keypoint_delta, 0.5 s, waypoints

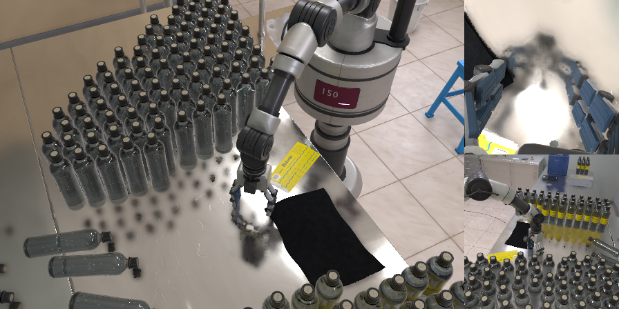R 45 1111 788, 0 100 0, -95 0 31, 88. Camera 2032, -1 75 66, 100 1 0

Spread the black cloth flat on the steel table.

R540410500523500492477500508
